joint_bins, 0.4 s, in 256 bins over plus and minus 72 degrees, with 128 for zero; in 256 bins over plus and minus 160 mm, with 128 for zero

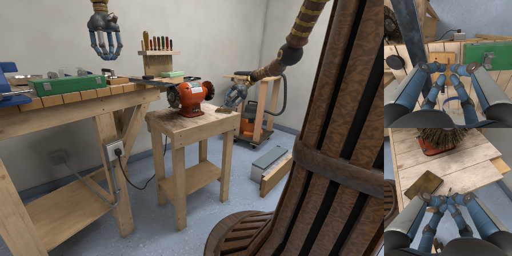R joints 41 25 -5 51 49 -89 28, 653 -431 780, 31 67 -67, 42 -73 -54, 0, tips 0 -10 174, 7 -1 172, -2 8 172, -7 -1 172. L joints 39 74 -82 74 73 -92 -2, 816 280 1113, 0 0 -100, -81 59 0, 20, tips 0 20 179, 20 0 178, 0 -20 179, -20 0 179. Torso joints 530. Base. Camera -150 569 1123, 71 -59 -39, -64 -77 -1

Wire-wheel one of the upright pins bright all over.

127 126 128 134 128 126 132 0 128 116 138 143 130 143 128 142 142 113 128 142 128 128 128 128 128 128 128 27 128 128 128 128 128 128 128 128 128 128 128 128 128 128 128 128
